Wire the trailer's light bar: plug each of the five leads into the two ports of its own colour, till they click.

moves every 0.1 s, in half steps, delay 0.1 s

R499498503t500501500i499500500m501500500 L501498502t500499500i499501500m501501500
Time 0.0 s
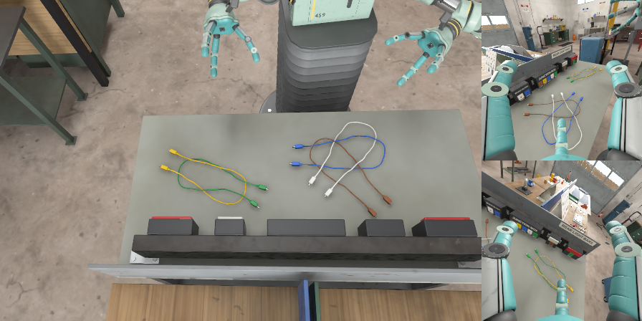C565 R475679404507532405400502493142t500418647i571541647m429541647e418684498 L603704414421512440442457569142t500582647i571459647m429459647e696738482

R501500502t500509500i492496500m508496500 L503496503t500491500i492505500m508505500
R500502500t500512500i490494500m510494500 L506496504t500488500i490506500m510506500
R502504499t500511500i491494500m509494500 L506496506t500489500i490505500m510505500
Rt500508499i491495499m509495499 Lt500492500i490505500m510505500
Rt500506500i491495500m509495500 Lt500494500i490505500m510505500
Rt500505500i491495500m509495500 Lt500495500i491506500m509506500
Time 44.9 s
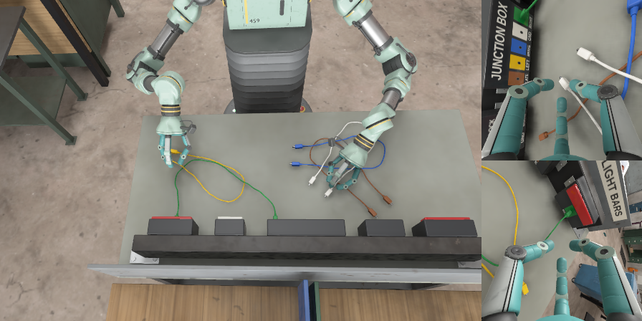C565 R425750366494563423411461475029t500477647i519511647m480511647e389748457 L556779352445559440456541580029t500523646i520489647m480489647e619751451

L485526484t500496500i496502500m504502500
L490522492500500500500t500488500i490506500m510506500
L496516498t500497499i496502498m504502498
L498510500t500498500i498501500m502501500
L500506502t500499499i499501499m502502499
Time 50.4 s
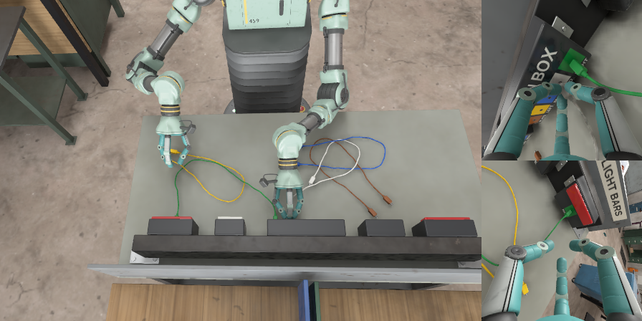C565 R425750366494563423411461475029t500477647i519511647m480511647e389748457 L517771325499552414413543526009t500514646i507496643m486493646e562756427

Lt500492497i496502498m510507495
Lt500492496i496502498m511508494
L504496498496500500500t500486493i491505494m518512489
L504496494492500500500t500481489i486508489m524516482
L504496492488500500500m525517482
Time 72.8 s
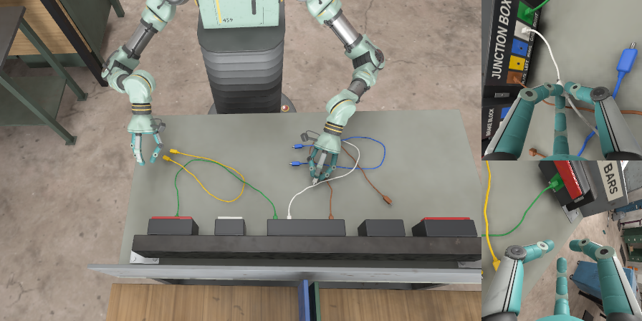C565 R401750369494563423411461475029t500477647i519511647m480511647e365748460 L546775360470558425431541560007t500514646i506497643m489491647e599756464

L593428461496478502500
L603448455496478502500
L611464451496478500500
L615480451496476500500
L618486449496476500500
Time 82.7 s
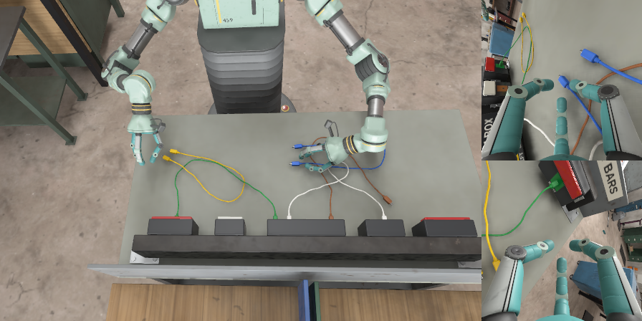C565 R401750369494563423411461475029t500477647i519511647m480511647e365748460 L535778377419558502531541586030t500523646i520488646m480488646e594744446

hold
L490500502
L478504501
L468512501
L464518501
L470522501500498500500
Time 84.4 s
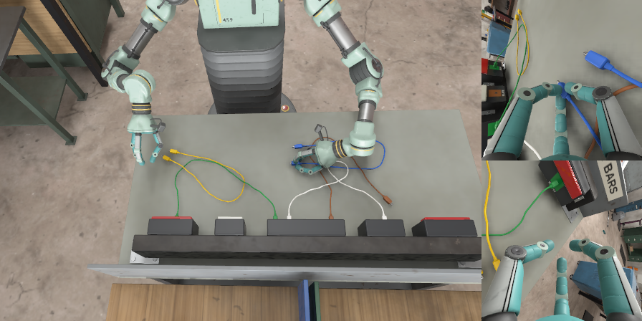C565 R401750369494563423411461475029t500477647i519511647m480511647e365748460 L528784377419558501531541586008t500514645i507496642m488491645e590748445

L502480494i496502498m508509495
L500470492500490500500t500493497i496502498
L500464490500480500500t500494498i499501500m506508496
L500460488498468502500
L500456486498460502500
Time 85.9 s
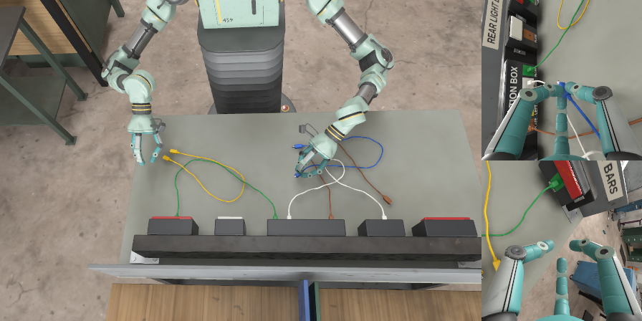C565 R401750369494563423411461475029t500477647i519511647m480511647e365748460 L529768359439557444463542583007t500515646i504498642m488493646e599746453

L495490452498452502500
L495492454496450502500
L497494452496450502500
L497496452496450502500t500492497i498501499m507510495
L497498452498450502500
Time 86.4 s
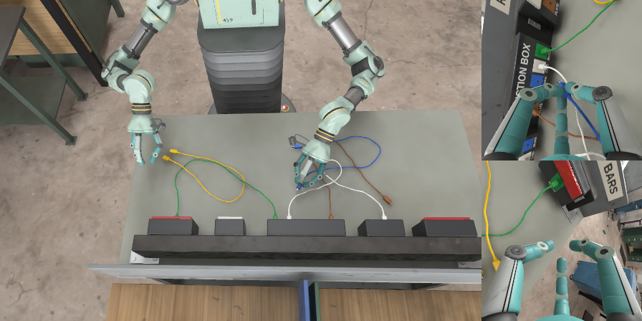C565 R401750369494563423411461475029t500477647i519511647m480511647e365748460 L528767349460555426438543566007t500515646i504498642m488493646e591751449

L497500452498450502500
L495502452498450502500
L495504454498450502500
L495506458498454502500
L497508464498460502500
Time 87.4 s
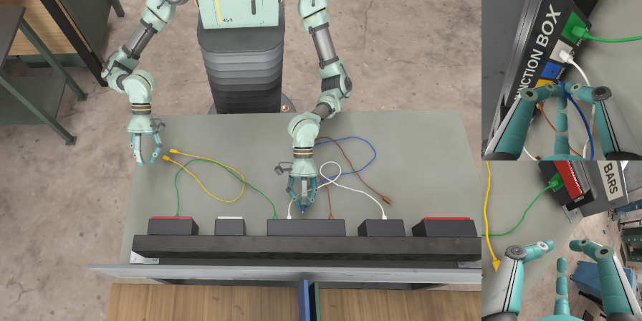C565 R401750369494563423411461475029t500477647i519511647m480511647e365748460 L528770333497553415414542529006t500514646i504498641m487493646e566760440

hold
hold
L500498488504500500500
L499498474506498500500
L499498464510498500500
L497498464510498500500
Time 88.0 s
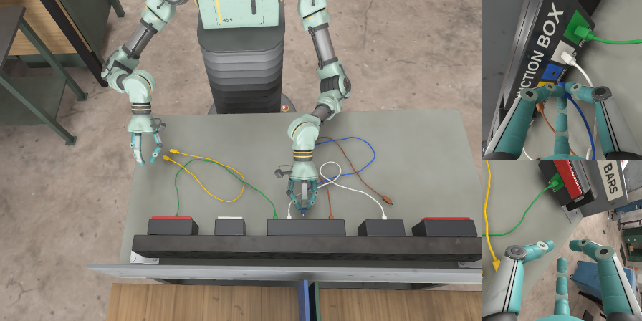C565 R401750369494563423411461475029t500477647i519511647m480511647e365748460 L528770331498555416414542530006t500514646i504498641m487493646e565759438

L499498470
L501496476
L501498478502500500500
L501496478500500500500
L500498486490500500500
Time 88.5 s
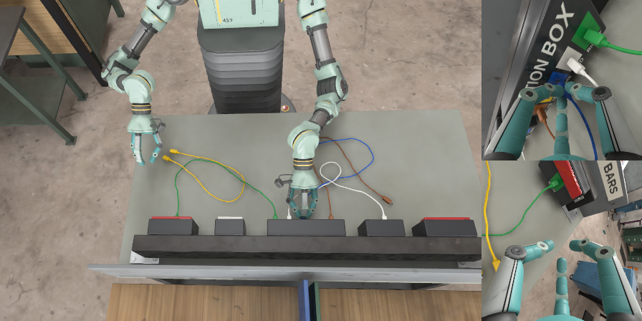C565 R401750369494563423411461475029t500477647i519511647m480511647e365748460 L528771324498558419414540531006t500514646i504498641m487493646e561755433

L500498492482500499500t500492496i500500499
L502500496482500499500i498500499m509509494
hold
hold
Li501499501
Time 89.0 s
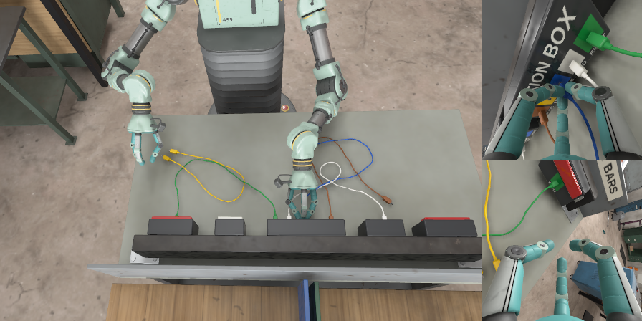C565 R401750369494563423411461475029t500477647i519511647m480511647e365748460 L528771324498552414414543528006t500515646i503498641m486494646e561756434

hold
hold
L502500492494500502500t499486493i493504495m516512490
L504500490490500502500t499481489i487508489m522515484
L504502486488500502500t499481489m522516484
L504502484486500500500t499481489i488507491
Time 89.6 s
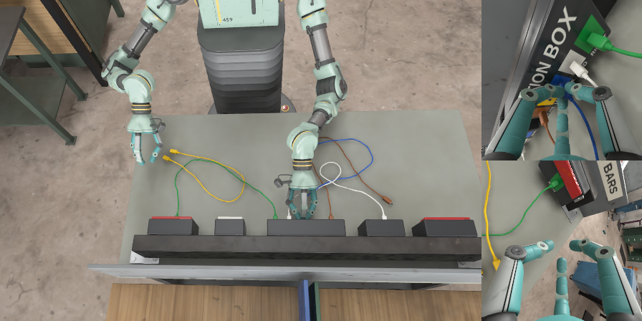C565 R401750369494563423411461475029t500477647i519511647m480511647e365748460 L528771323498549413414543526005t500514645i502499640m487494645e561757435

L503502482486500500500t499481489m522515485
L502502484488500500500
Lt500482490m525513484
hold
hold
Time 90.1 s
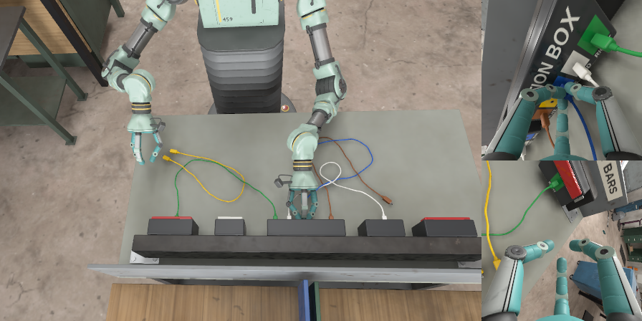C565 R401750369494563423411461475029t500477647i519511647m480511647e365748460 L528770322498543410414545524003t500514645i501499639m488494645e561758436

L502502488
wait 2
L502502494t500486493i494503497m519511488
L502502500t500489495i497502500m516509491e502498500
L502502504t500491496i500500501m513508493e504500502
L502502506t500493497i501500501m511508494e504502502
Li501500501m510507495e502502502
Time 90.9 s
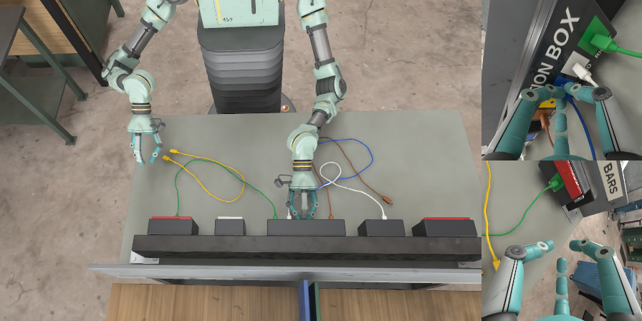C565 R401750369494563423411461475029t500477647i519511647m480511647e365748460 L528771322498543410414545523004t500514645i502499640m489492645e562759436

L502500504498500500500t500494497i502499501m509507495
Lt500494498i502499502m508507496
Lt500495498
hold
hold
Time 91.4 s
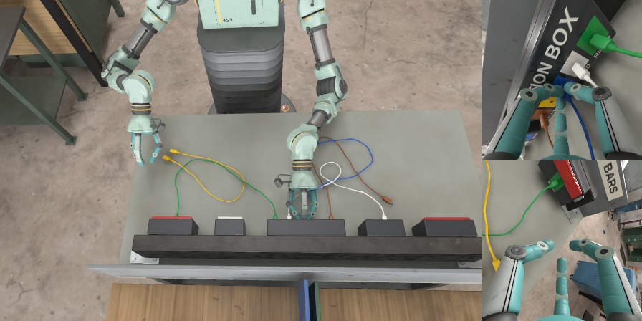C565 R401750369494563423411461475029t500477647i519511647m480511647e365748460 L528771322498542409414545523006t500514645i504497642m489491646e562759437

Lt500496499i502499501m506506497
L502500504t500501500i507496503m500503499
L502496508t500507501i513493504m494499500
L502492514t500509501i514492504m492498501
L501480528t500508501m491497501
L505468542500502500500t500506500i505497501m495498501
L508464558502514500500t500502500m498499500
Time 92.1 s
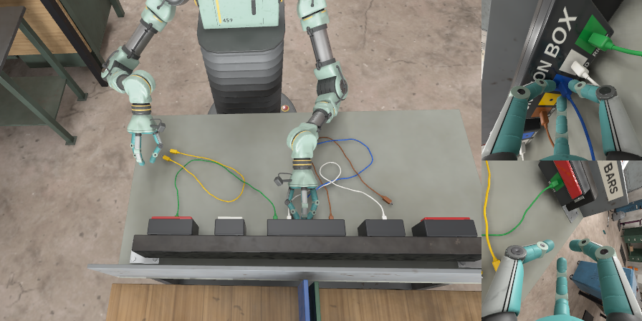C565 R401750369494563423411461475029t500477647i519511647m480511647e365748460 L528770324498542409414545523027t500522647i518489647m482489647e563760438

L512464568502530498500e585484530
L514470576504542496500t500499500e609470535
L516478580504546494500t500499500e617458537
L516486582506548494500
L516492582506550494500
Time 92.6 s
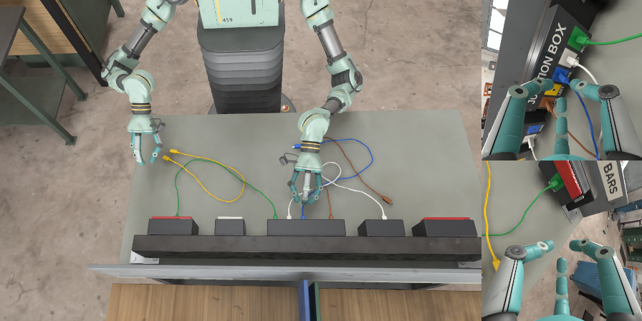C565 R401750369494563423411461475029t500477647i519511647m480511647e365748460 L529764338480544412422547541030t500524647i520488647m480489647e583756446

L516496582506550496500
L518500583506550496500
L518504583506550496500
L518506581506550496500
L520506579506550496500
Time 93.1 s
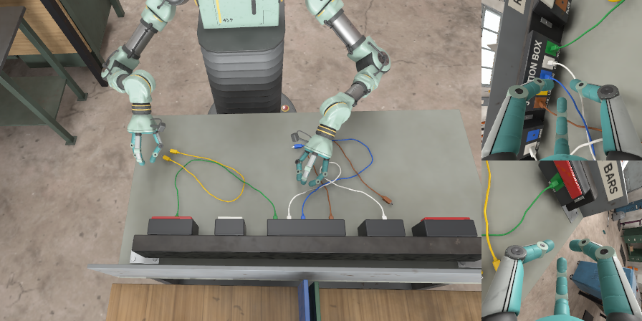C565 R401750369494563423411461475029t500477647i519511647m480511647e365748460 L531764353456548424440547565030t500523647i520488647m480489647e599746454

L520506579504548496500
L520506579504548496500
L518506579504548496500
L516506578506548496500
L516510578506550496500
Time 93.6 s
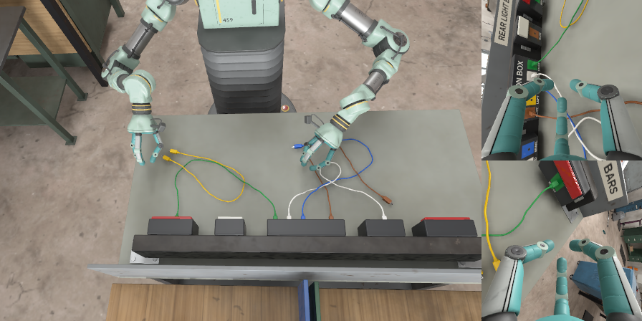C565 R401750369494563423411461475029t500477647i519511647m480511647e365748460 L535767371434553447469546583030t500523647i520488647m480489647e612734463

L514514576506550496500
L512518576504550496500
L512524574504550496500
L512530570504550496500
L510534560504546496500
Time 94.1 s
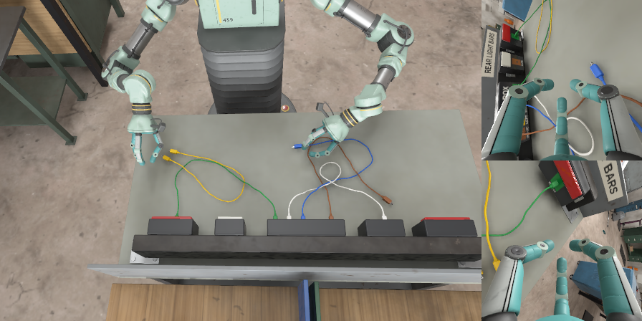C565 R401750369494563423411461475029t500477647i519511647m480511647e365748460 L538771387422557473500543590030t500523647i520488647m480489647e614733466

L507536548504540496500
L505534536504528496500
L503528526502520498500
hold
L500508508
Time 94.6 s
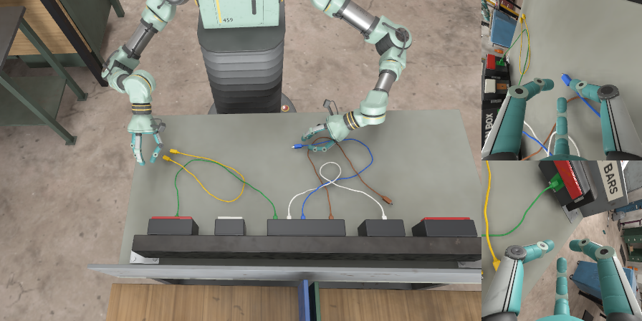C565 R401750369494563423411461475029t500477647i519511647m480511647e365748460 L539778395419559493522541589030t500523647i520488647m480489647e613736465

hold
hold
hold
hold
L488500500
L476504497
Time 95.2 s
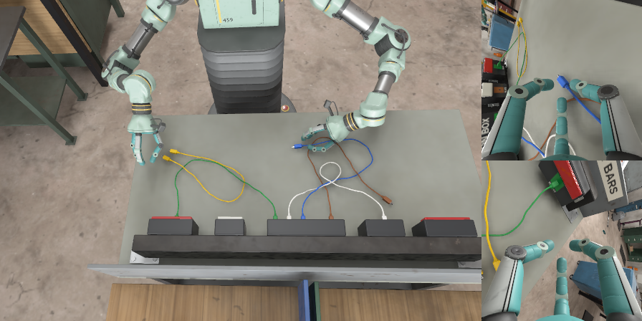C565 R401750369494563423411461475029t500477647i519511647m480511647e365748460 L539779396419559494523541588030t500523647i520488647m480489647e612736465

L464512495502498498500
L462516493
L468520495
L476520497500498500500t500496500i496503500m504502500
L486518500t500488500i490506500m510506500
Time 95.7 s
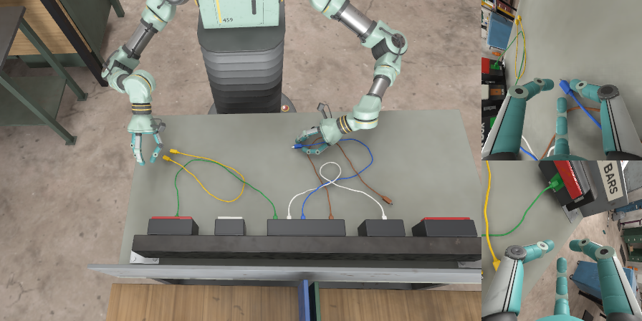C565 R401750369494563423411461475029t500477647i519511647m480511647e365748460 L533782394420559494522540589030t500523647i520488647m480489647e609739462

L494514502t500494500i496502500m504502500
L498508502t500495498i493504497m506504497
L500506502t500494497i491505495m509506495
hold
Lm507505497
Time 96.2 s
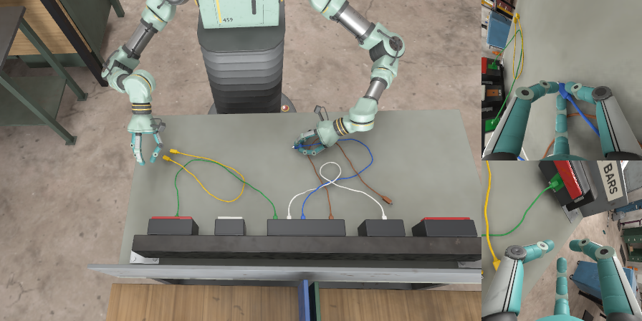C565 R401750369494563423411461475029t500477647i519511647m480511647e365748460 L532784394419559493522540589010t500514645i508495644m488491646e609741462

hold
hold
L502490498t500494497i496502498m510508495
L504478496t500493497i495503498m510508494
L508460492498490500500
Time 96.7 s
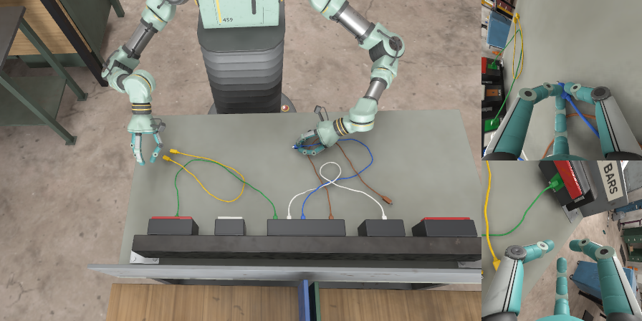C565 R401750369494563423411461475029t500477647i519511647m480511647e365748460 L532784394420559493522540589007t500513645i505497643m488491646e609740462

L512442490498480500500t500496498i500501500m506506496
L521430483498466502500t500495498i501500500
L529420473498458502500
L539422459498454502500m506507496
L547430449496452502500
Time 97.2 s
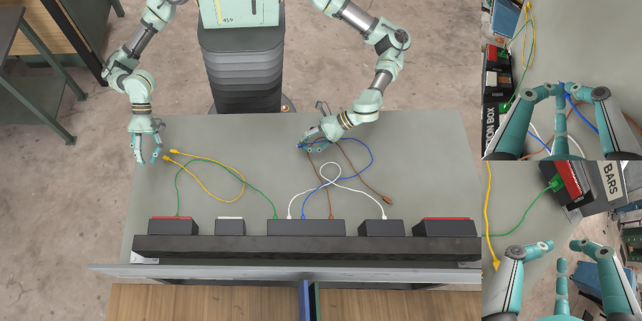C565 R401750369494563423411461475029t500477647i519511647m480511647e365748460 L536773390422559478505541591007t500514646i506497643m489491646e614733466

L556446440496450502500
L560460436496450502500
L562472432498450502500
L564482430498450502500
L566488428498450502500
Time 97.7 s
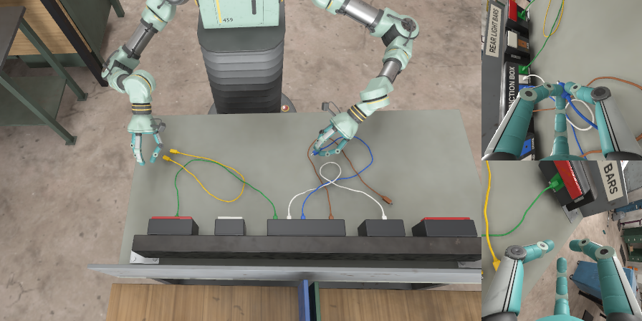C565 R401750369494563423411461475029t500477647i519511647m480511647e365748460 L547764376433557452474542587007t500514646i506497643m489491646e617728468

L566492428496450502500
L566492428496450502500
L564492428496450502500t500494497i499500499
L564492428498450502500i499500500m505507497
L564496426498450502500
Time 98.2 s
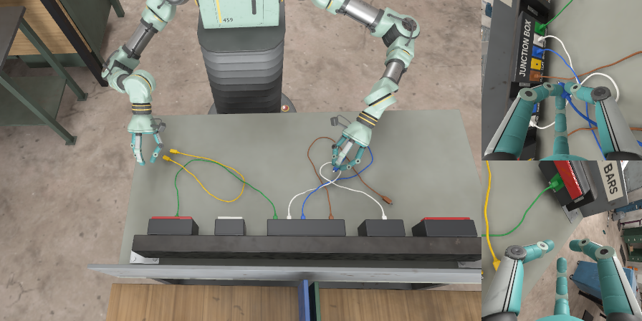C565 R402750369494563423411461475029t500477647i519511647m480511647e365748460 L561762360453556432445543572007t500514646i506497643m489491646e616728466

L562498424498450502500
L558502422496450502500t500493497i498501499m507509495
L554508420496448502500t500492496i497502498m509509494
L548516421496450500500i496502498m509510494
L536526427498454500500i497502498
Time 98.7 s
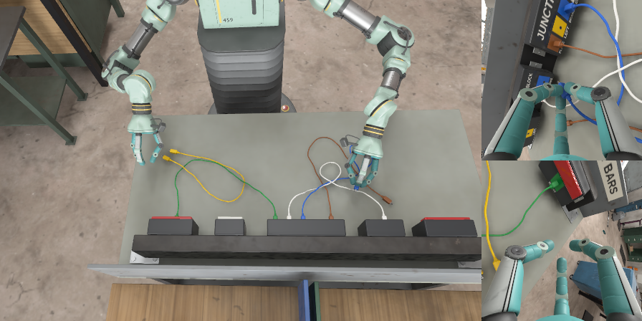C565 R402750369494563423411461475029t500477647i519511647m480511647e365748460 L574763344478554419424542549007t500513646i505497643m488491646e610733458

L524530437498460500500
L513530450498470500500
L507524466
L503514480500490500500t500493497i500501500m508508495
L500506492t500495497i502499500m506507496
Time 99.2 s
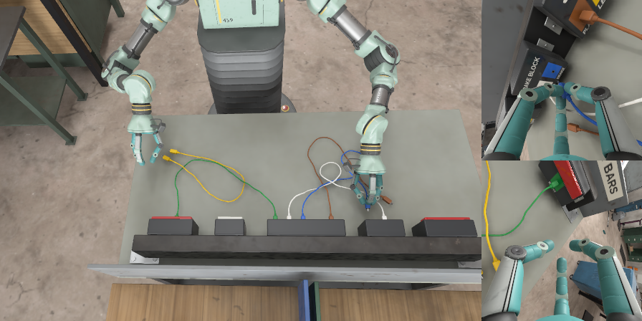C565 R401750369494563423411461475029t500477647i519511647m480511647e365748460 L579770332496553415415543531006t500513646i505497642m488491646e601740450

hold
hold
L498498502t500497499i502499502m502505498
hold
Li501499501
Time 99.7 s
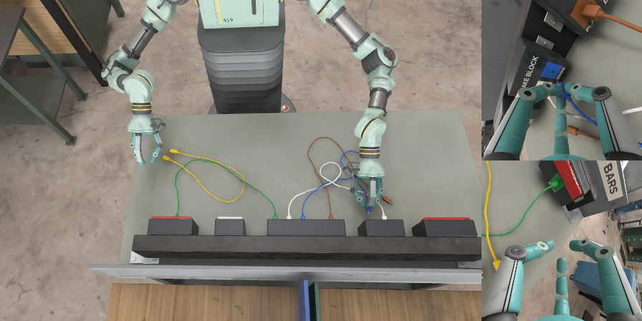C565 R401750369494563423411461475029t500477647i519511647m480511647e365748460 L579770331498554416414542529009t500514646i507496643m488491646e600740450

Lt500496498
L500496498
L498498486502498500500
L497498474506494500500
L495500468508492500500
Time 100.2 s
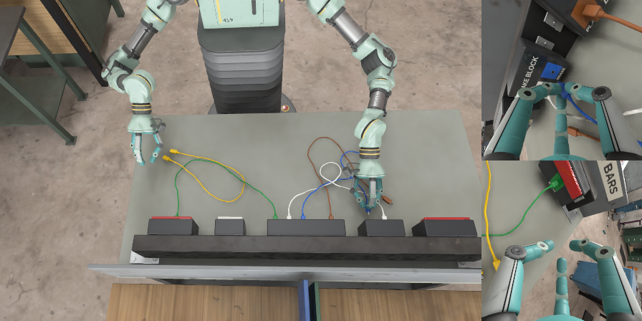C565 R401750369494563423411461475029t500477647i519511647m480511647e365748460 L579770331498554416414542529010t500514646i508496644m487492646e599740449

L493498466
L495498472504496498500
L497496476
L499496480502498500500
L497496480498498500500
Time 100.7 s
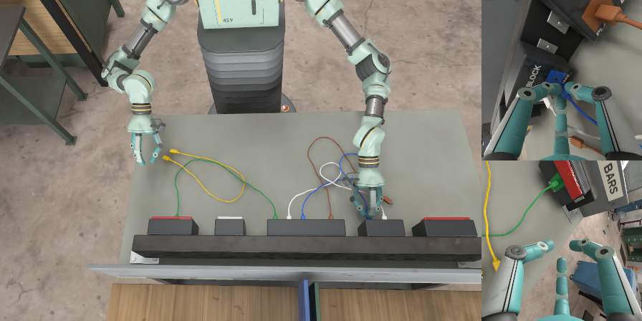C565 R401750369494563423411461475029t500477647i519511647m480511647e365748460 L579771324501557418413542528010t500514646i508496644m487492646e592739441

L498498488490500500500
L496498494484500500500t500496498i499501499m505504497
Li500500501m505503498
Li499501500m506504498
L500496502t500495498i498501499m507505497
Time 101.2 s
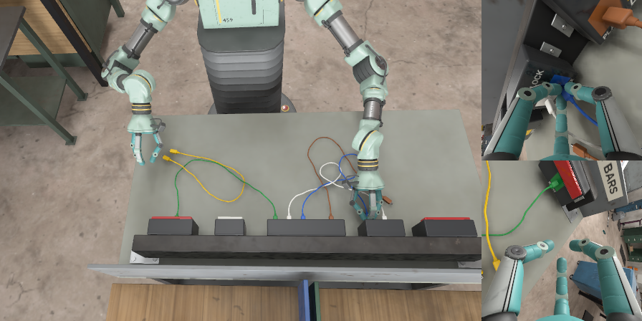C565 R401750369494563423411461475029t500477647i519511647m480511647e365748460 L578771322501552415413543525009t500514645i507496644m487491646e591741442

Lt500494498i497502498m508506496
Lt500493497i496502497m509506495
L498496500498500500500t500492496i495503497m511508494
L500496498496500502500t500486492i489506492m518513488
L498498494492500502500t500482490i485508489m523516483
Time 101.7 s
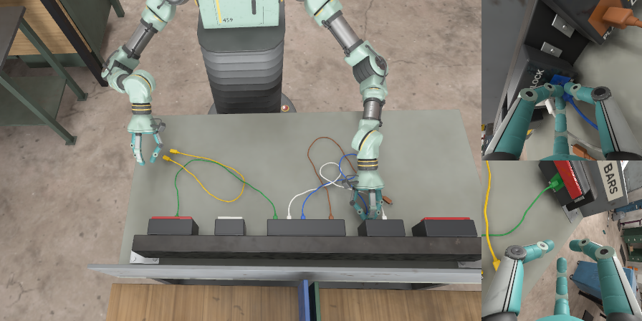C565 R401750369494563423411461475029t500477647i519511647m480511647e365748460 L578771322501551414413543525005t500513645i503498641m488491646e591741442

L498500492488500502500t500482490
L498502490486500500500i487508490m523516483
L498502488486500500500
L498502486488500500500
hold
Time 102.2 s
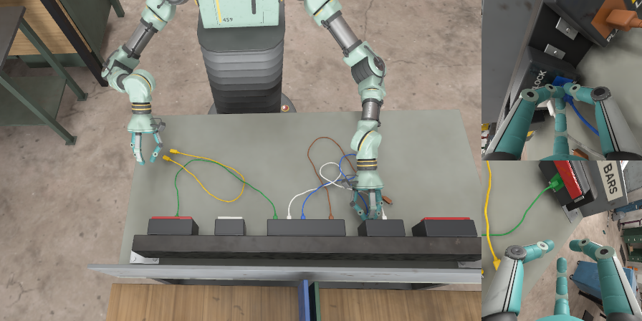C565 R401750369494563423411461475029t500477647i519511647m480511647e365748460 L578771321501545411413545522003t500512645i502499640m489491645e591744443

L498502488494500502500
hold
hold
hold
L498500494
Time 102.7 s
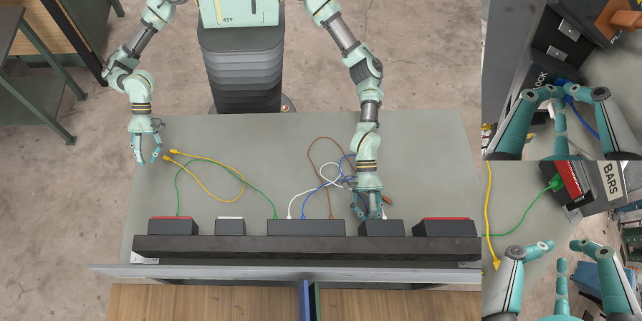C565 R401750369494563423411461475029t500477647i519511647m480511647e365748460 L578771320501542409413545520003t500512645i502499640m489491645e590745443

L496500492t500481488i486509489m525518480
L496500490t500480488i485509488m526519479
L496500488
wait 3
L498502496t500483490i487508490m524516483
L500502500t500487493i492505494m519513487
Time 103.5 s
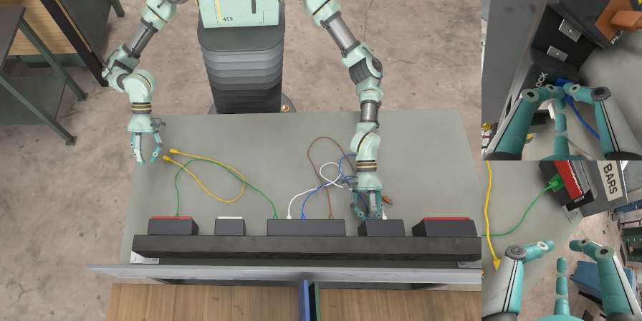C565 R401750369494563423411461475029t500477647i519511647m480511647e365748460 L578770319501542409413545520003t500512644i501499640m489491645e589745442

L500500504t500490495i495503497m515512490
L500500506t500492496i497502498m513510492
Lt500493497i499501499m510510494
Lt500494498i500501500m509509495
Lt500495498m508509495
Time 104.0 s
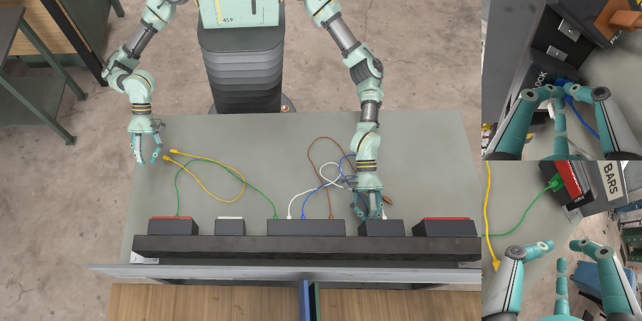C565 R401750369494563423411461475029t500477647i519511647m480511647e365748460 L578771320501542409413545520004t500512645i503498641m489490646e590745443

Li501500501m507508496
Lt500496498
Lm506508496
L500500504t500498499m503504498
Lt500499500m501500500
L500498506t500501500i501499500m499499500
L500496510t500503500i502499500m497499500e506494500
L501486520t500504500i504498500m496499500
L503474532t500507500i510495502m493498500
L512460552502498500500i512494503m495500500
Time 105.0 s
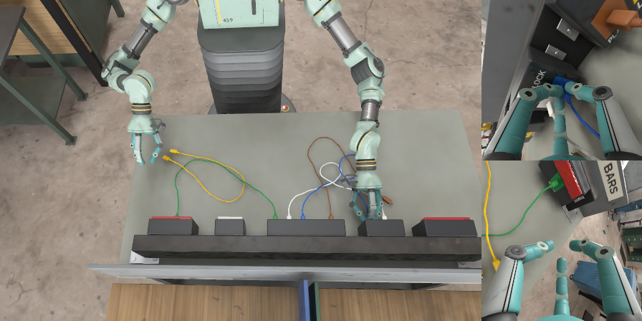C565 R401750369494563423411461475029t500477647i519511647m480511647e365748460 L578770321501542409413545520012t500516646i506496642m486488646e593745445

L524450575508492500500t500505501i511494504m496501500
L543452591512486500500i507496503
L561464596516484500500i504497502
L573492590518482503500
L576524578518482503500t500501500
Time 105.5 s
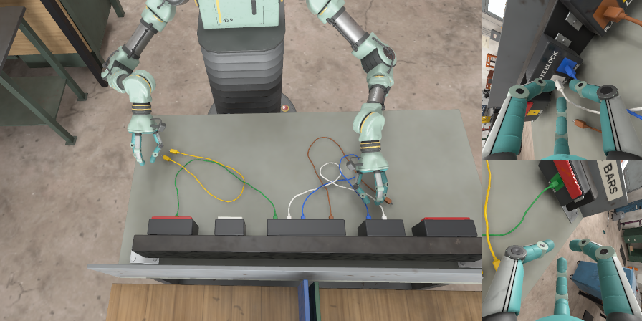C565 R401750369494563423411461475029t500477647i519511647m480511647e365748460 L586763337507548412411544516028t500522646i518489646m481488646e605741457

L564554562518482503500i501500500
L545572543516484500500e509508522
L525572525512488500500
L514560512510492500500
L504540506
